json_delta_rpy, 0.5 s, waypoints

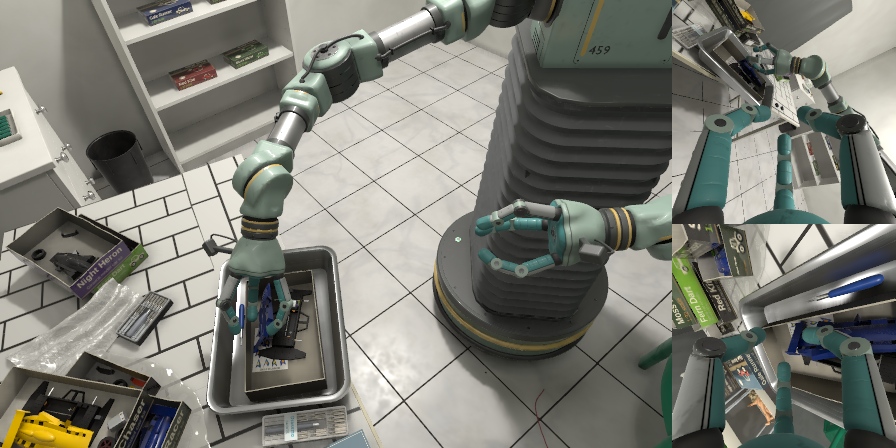R 624 -622 832, 62 -7 -78, -61 59 -53, 49, tips 0 -32 147, 28 16 147, -29 17 147. L 514 -260 966, 4 -99 -15, -2 -15 99, 36, tips 0 26 146, 23 -13 146, -23 -13 146. Camera 948 -372 1468, -65 -17 -74, -16 98 -8

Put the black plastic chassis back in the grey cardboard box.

{"right": {"position": {"x": -3.3, "y": 6.1, "z": 5.2}, "rotation": {"roll": 0.1, "pitch": 0.1, "yaw": 0.1}, "thumb": {"thumb_x": 0.0, "thumb_y": 0.3, "thumb_z": -0.6}, "index": {"index_x": 0.0, "index_y": -0.1, "index_z": 0.1}, "middle": {"middle_x": -0.2, "middle_y": 0.5, "middle_z": -0.1}}, "left": {"thumb": {"thumb_x": 0.0, "thumb_y": 0.2, "thumb_z": 0.6}, "index": {"index_x": -0.2, "index_y": 0.0, "index_z": 0.1}, "middle": {"middle_x": 0.1, "middle_y": 0.1, "middle_z": 0.1}}}
